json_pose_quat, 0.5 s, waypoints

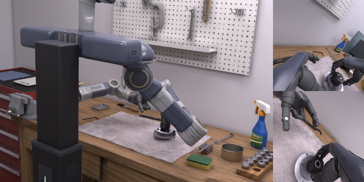R 484 -102 78, -1 1 -100, 98 21 -1, 43, tips 15 17 124, 24 76 125, 6 75 125, -10 41 57, -21 41 52. L 524 20 118, -27 -84 -47, -95 30 0, 93, tips 15 7 124, 24 -101 125, 7 -101 125, -10 -40 66, -22 -39 59. Base. Camera -932 -956 677, 78 57 -26, 60 -80 4
{"right": {"position": [0.484, -0.102, 0.078], "rotation": [0.007, -0.628, -0.779, 0.000], "gripper": 0.043, "thumb": [0.015, 0.017, 0.124], "index": [0.024, 0.076, 0.125], "middle": [0.006, 0.075, 0.125], "ring": [-0.010, 0.041, 0.057], "little": [-0.021, 0.041, 0.052]}, "left": {"position": [0.524, 0.020, 0.118], "rotation": [0.416, 0.507, -0.691, 0.304], "gripper": 0.093, "thumb": [0.015, 0.007, 0.124], "index": [0.024, -0.101, 0.125], "middle": [0.007, -0.101, 0.125], "ring": [-0.010, -0.040, 0.066], "little": [-0.022, -0.039, 0.059]}, "base": [0.000, 0.000, 0.000]}

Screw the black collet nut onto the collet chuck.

{"right": {"rotation": [0.001, -0.921, -0.391, -0.002], "gripper": 0.047, "thumb": [0.014, 0.015, 0.124], "index": [0.024, 0.079, 0.125], "middle": [0.006, 0.078, 0.125]}, "left": {"rotation": [0.417, 0.505, -0.692, 0.305], "little": [-0.021, -0.039, 0.059]}}
